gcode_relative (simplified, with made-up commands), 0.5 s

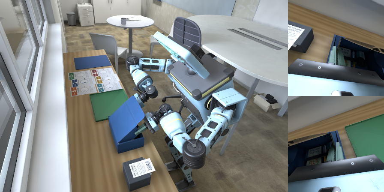R 516 -105 123, 86 -2 -51, -6 -100 -6, 2. L 514 112 127, 86 2 -52, 5 -100 6, 2. Base. Camera 760 774 899, -31 -74 -59, -93 36 5

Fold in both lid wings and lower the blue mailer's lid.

T1 G91 G1 X-0.2 Y0.2 Z-0.5 A-0.3 B-0.7 C0.0 S42.4
T2 G91 G1 X-0.4 Y0.3 Z-1.2 A0.0 B0.0 C0.0 S0.0
